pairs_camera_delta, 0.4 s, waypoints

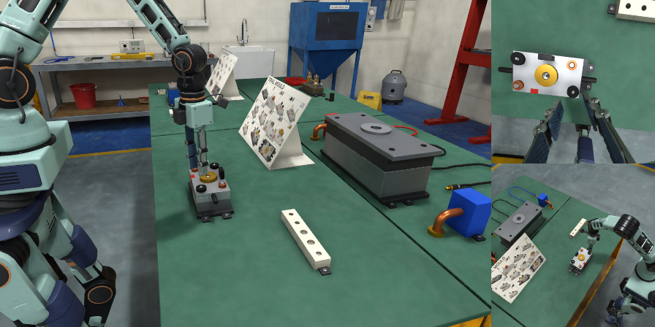R -133 3 907, 0 90 44, 61 34 -72, 41. Base. Camera 552, 0 -90 -43

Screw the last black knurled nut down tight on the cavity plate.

position x=-35 y=-41 z=-29 rotation rx=-0.1 ry=-0.2 rz=+0.2 | base forward=+0 left=-1 turn_left=+0.0
